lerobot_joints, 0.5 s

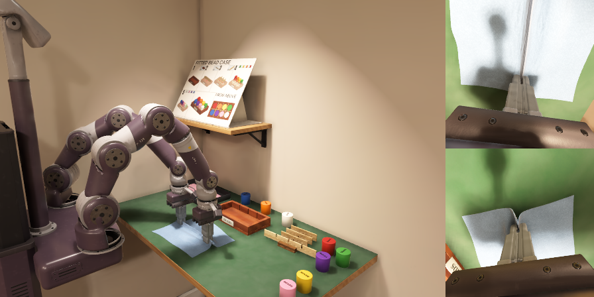R joints 9 18 27 104 1 30 -96, 412 -242 22, 0 0 -100, -100 5 0, 3. L joints -36 35 13 92 0 39 123, 416 -65 23, 1 0 -100, -100 5 -1, 2. Torso joints 561. Base. Camera -219 -1086 613, 62 75 -24, 77 -64 0
{"right_j1.pos": 8.6, "right_j2.pos": 17.9, "right_j3.pos": 27.4, "right_j4.pos": 104.3, "right_j5.pos": 0.5, "right_j6.pos": 30.0, "right_j7.pos": -96.2, "right_grip.pos": 3, "left_j1.pos": -35.6, "left_j2.pos": 35.1, "left_j3.pos": 13.4, "left_j4.pos": 91.9, "left_j5.pos": -0.3, "left_j6.pos": 38.9, "left_j7.pos": 123.1, "left_grip.pos": 2, "t1.pos": 561.5, "forward.pos": 0.0, "left.pos": 0.0, "turn_left.pos": 0.0}

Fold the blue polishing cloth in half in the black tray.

{"right_j1.pos": 8.7, "right_j2.pos": 11.9, "right_j3.pos": 26.1, "right_j4.pos": 107.4, "right_j5.pos": 1.0, "right_j6.pos": 30.6, "right_j7.pos": -97.4, "right_grip.pos": 0, "left_j1.pos": -36.6, "left_j2.pos": 28.8, "left_j3.pos": 12.5, "left_j4.pos": 95.1, "left_j5.pos": -3.8, "left_j6.pos": 39.8, "left_j7.pos": 127.4, "left_grip.pos": 0, "t1.pos": 561.5, "forward.pos": 0.0, "left.pos": -0.2, "turn_left.pos": 0.0}
